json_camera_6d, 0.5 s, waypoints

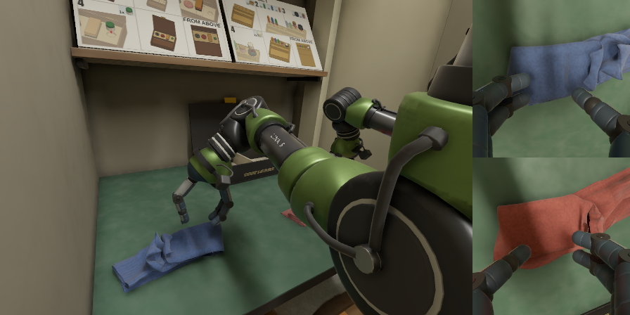R 298 77 685, -24 94 25, -91 -13 -39, 45, tips 0 -31 145, 12 31 146, -12 31 146. L -78 128 478, -23 94 25, -92 -12 -38, 45, tips 0 31 145, 12 -31 146, -12 -31 147. Base. Camera 355, 4 -95 -31
{"right": {"position": [0.298, 0.077, 0.685], "rotation": [0.334, 0.319, -0.887, -0.912, -0.127, -0.390], "gripper": 0.045, "thumb": [0.000, -0.031, 0.145], "index": [0.012, 0.031, 0.146], "middle": [-0.012, 0.031, 0.146]}, "left": {"position": [-0.078, 0.128, 0.478], "rotation": [0.327, 0.312, -0.892, -0.918, -0.121, -0.379], "gripper": 0.045, "thumb": [0.000, 0.031, 0.145], "index": [0.012, -0.031, 0.146], "middle": [-0.012, -0.031, 0.147]}, "base": [0.000, 0.000, 0.000]}

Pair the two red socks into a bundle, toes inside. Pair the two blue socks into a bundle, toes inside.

{"right": {"position": [0.333, 0.074, 0.704], "rotation": [0.329, 0.308, -0.893, -0.914, -0.132, -0.383], "gripper": 0.046, "thumb": [0.000, -0.032, 0.145], "index": [0.012, 0.031, 0.147], "middle": [-0.012, 0.031, 0.147]}, "left": {"position": [-0.043, 0.125, 0.499], "rotation": [0.335, 0.309, -0.890, -0.912, -0.129, -0.388], "gripper": 0.046, "thumb": [0.000, 0.032, 0.145], "index": [0.012, -0.031, 0.147], "middle": [-0.012, -0.032, 0.147]}, "base": [0.000, 0.000, 0.000]}
